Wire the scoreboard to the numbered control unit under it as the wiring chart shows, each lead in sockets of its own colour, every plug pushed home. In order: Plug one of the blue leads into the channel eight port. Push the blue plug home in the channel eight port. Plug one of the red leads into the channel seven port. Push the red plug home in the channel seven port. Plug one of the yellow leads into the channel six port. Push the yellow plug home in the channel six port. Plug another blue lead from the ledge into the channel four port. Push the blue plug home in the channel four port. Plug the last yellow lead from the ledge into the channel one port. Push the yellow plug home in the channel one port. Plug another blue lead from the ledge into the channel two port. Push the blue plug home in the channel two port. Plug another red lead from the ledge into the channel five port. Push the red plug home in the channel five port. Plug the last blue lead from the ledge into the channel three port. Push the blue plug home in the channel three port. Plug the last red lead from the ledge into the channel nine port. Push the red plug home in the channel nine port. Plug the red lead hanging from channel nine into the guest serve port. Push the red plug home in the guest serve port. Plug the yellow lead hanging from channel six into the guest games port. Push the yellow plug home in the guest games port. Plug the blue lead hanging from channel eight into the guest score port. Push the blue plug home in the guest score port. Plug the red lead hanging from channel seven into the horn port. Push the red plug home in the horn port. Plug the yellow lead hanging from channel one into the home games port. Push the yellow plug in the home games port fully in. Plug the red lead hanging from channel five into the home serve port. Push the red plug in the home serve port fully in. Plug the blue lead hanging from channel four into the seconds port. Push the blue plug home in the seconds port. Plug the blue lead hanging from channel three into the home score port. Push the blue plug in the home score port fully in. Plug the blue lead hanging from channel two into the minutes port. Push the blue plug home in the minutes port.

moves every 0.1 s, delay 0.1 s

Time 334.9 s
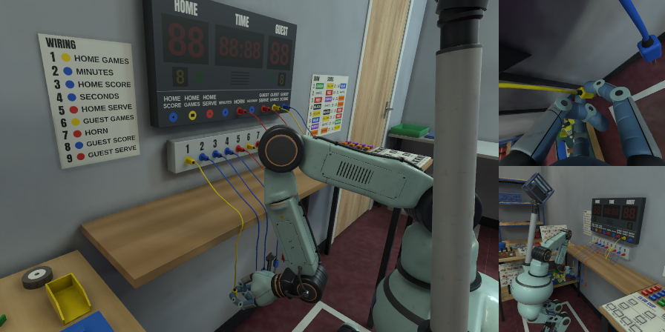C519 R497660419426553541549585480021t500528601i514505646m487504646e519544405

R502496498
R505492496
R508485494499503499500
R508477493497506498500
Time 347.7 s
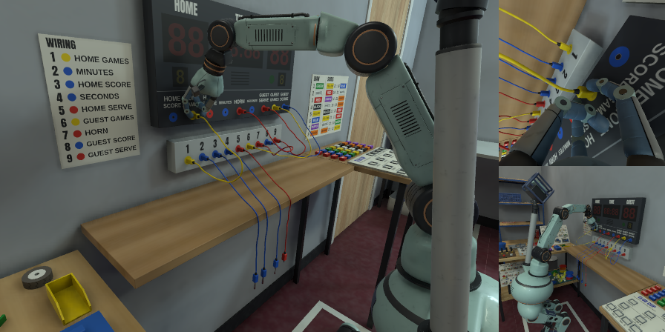C519 R461538466464588533435452559033t500527599i520509647m476503645e564490415

Rt500501502i503501500m501507501
Rt500501502i498501498m502508501
Rt500500502i496501499m502506501
Rt500500501i497501499
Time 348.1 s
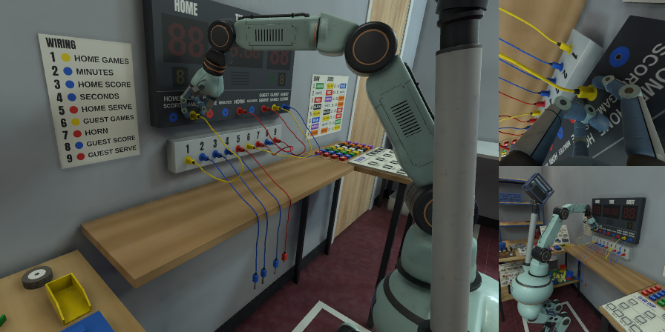C519 R461538466464588533435452559039t500528601i525512647m476510646e564490415

R500499500i498501500m500502500
R501496499
R504493497499500499500m500501500
R512491492496501498500
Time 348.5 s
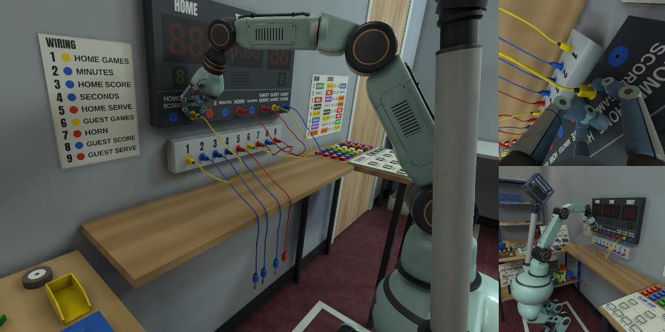C519 R461537465465588532435452559038t500528602i523513647m477513647e564490415

R521490486492503496500
R533492480488505493500
R542496475484506491500
R550502474480508490500
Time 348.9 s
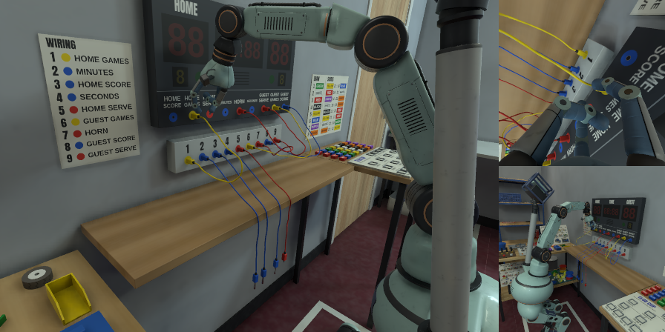C519 R472533458473594522435465568038t500528602i523513647m477513647e569487414

R554507477477510489500
R557512482475512490500
R557516488474514491500
R558521495473517492500
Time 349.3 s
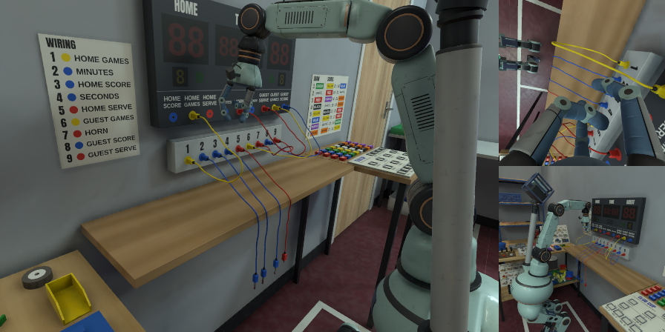C519 R496537448486599492445499584038t500528602i523513647m477513647e579482412

R556525501473518494500
R556531506473520496500
R553535510475522498500
R549539514477523499500
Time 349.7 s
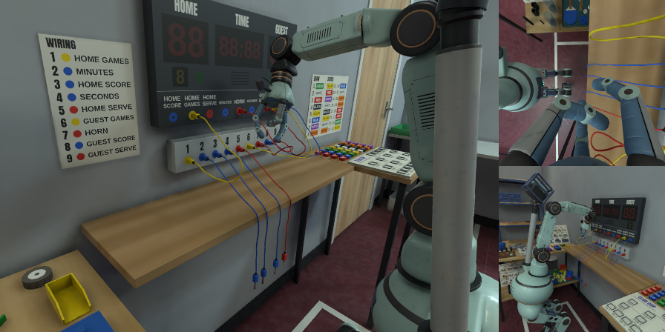C519 R520548447484590459471536589038t500528602i523513647m477513647e588480411

R546543517479524499500
R543547519480525500500
R538549518482525501500
R535553518484526501500
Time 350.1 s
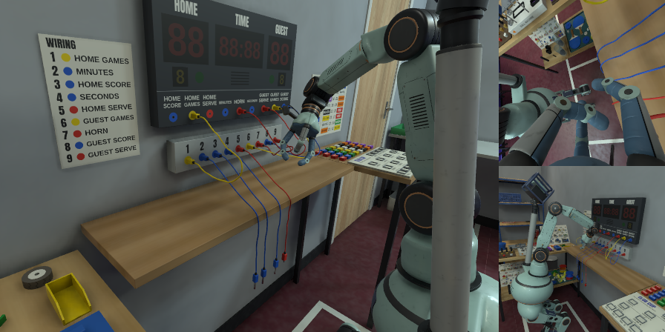C519 R538567454464573442501563578038t500528602i523513647m477513647e589481416

R531554518486526501500
R528557517488526501500
R523558516489525501500
R520560513490525500500
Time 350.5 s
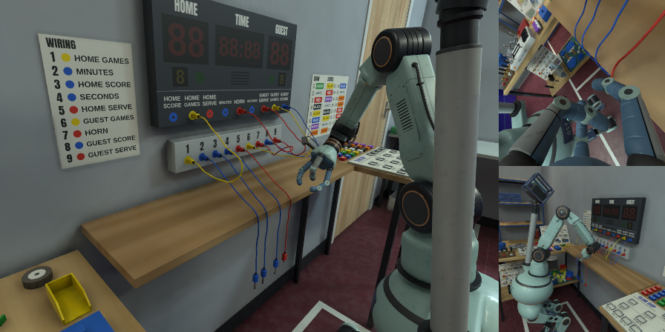C519 R551590461439559447526578557038t500528602i523513647m477513647e590487434

R517562512491525500500
R513562510492525499500
R510562507493524499500
R507563505494523499500
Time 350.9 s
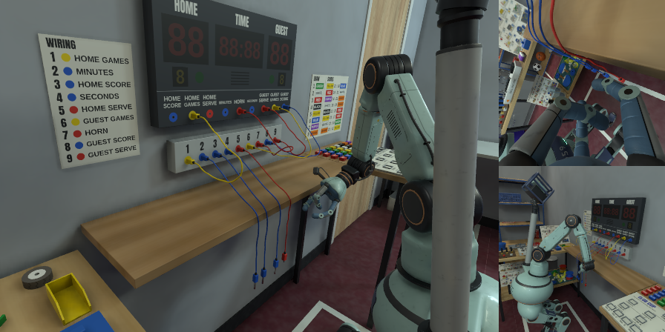C519 R557616467422552465542585532038t500528602i523513647m477513647e595501455

R504562504495521499500
R499557502496518498500
R493552501497514498500
R488544499498509499500
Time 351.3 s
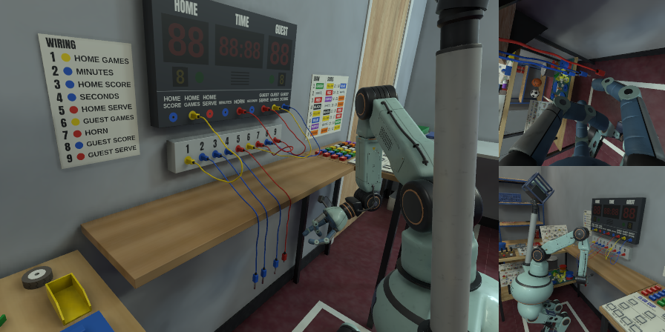C519 R558642468415551484550586511038t500528602i523513647m477513647e599522473

R487533499
R489522499
R492513499
R496506499
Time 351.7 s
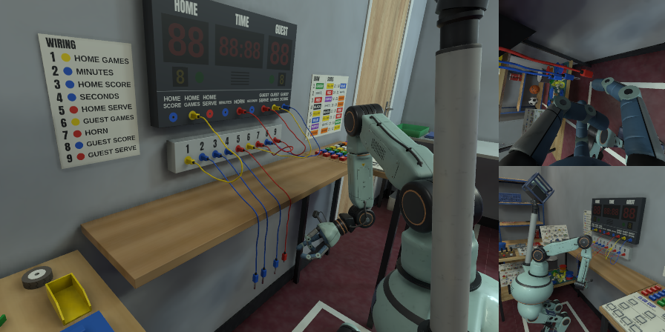C519 R553656468415551488551586507038t500528602i523513647m477513647e595537480

R498502500
R499500500500501500500
hold
hold
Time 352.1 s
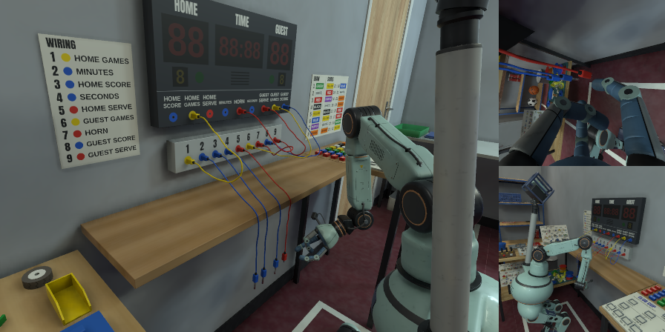C519 R552657468415551488551586507038t500528602i523513647m477513647e593538480

R497502502500496500500
R493504503499491500500
R488507505499484499500
R485510507498480499500
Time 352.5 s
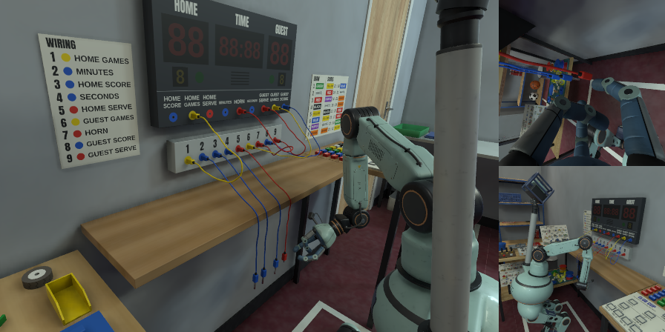C519 R550658469416551480550586511038t500528602i523513647m477513647e592539480

R483509506498482500500
R483507502499486500500
R484504497499492500500
R486501495500497500500
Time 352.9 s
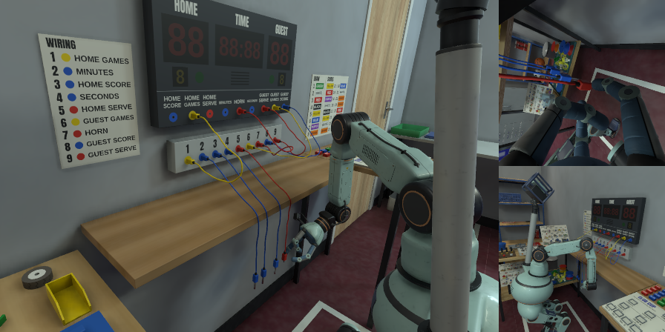C519 R543661470424551459546586521038t500528602i523513647m477513647e585544480

R489500495
R493500496
hold
hold
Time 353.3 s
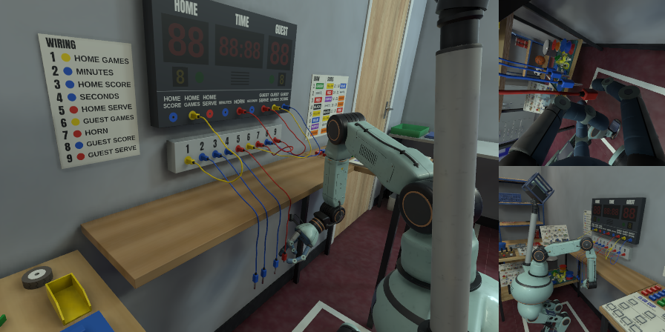C519 R539661468425551458546586522038t500528602i523513647m477513647e581544479

R500499500
hold
Ri492496500m508496500
Ri490495498m509495499
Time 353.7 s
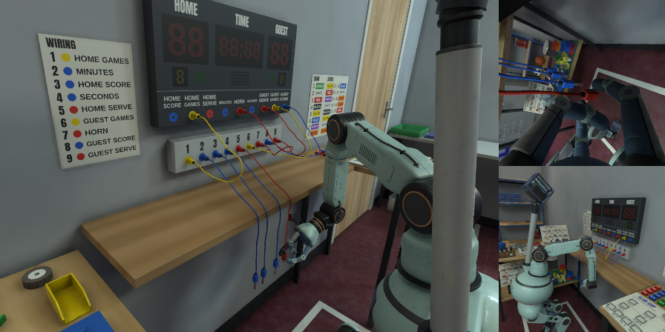C519 R539661468425551458546586522038t500528602i523513647m477513647e581544479

Ri490494497m510494498
Ri489494496m511494496
Ri490494496m511494496
Ri490495497m511495496
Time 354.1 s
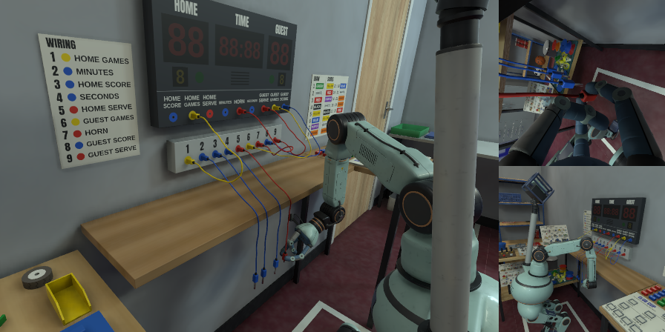C519 R539661468424551458546586522023t500528602i513506645m486507646e581544479

Ri491497497m511497496
Ri491499497
Rm510499496
hold
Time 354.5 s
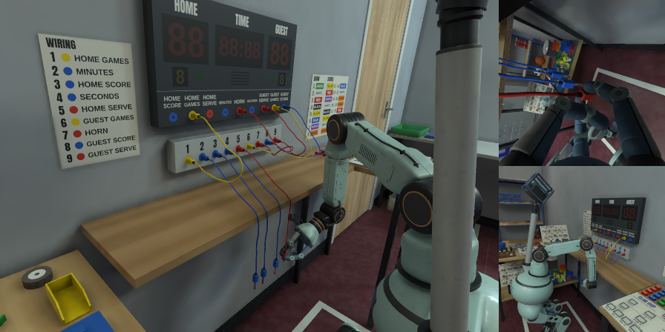C519 R539661468424551458546586522021t500528602i513504646m487505646e581544479

Rt500500498
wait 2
R504499498
R509497494
R515493490
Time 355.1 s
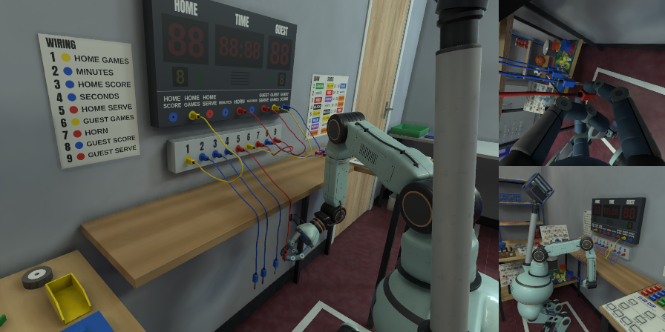C519 R540661467425551458546586522021t500528600i513504646m487505646e581544479

R522490487
R528485485501500499500
R533479484502500497500
R533470488504499495500
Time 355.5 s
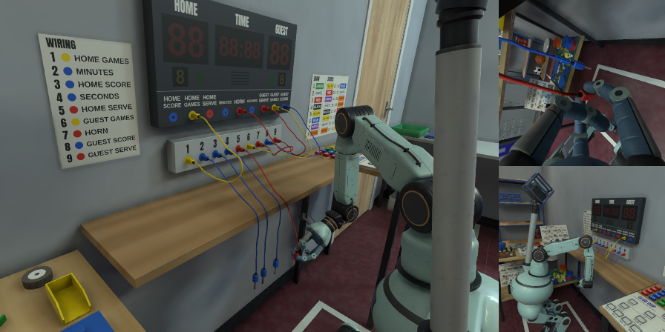C519 R551655461425552460547585522021t500528600i513504646m487505646e587538479

R532460493506499492500
R531450498507499489500
R529444502508499486500
R525440505509499484500
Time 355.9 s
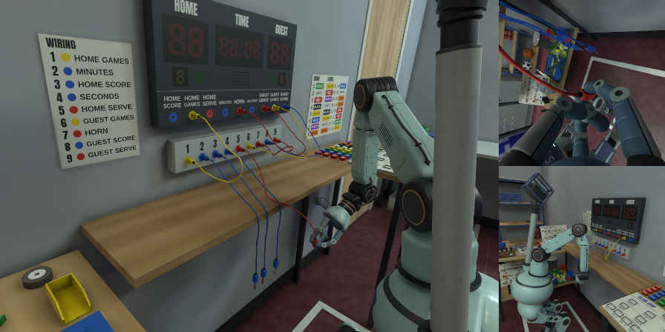C519 R565637459433565465558576530021t500528600i513504646m487505646e595516468

R521437507510498482500
R511438507511495481500
R501436508512492480500
R489436507514490479500
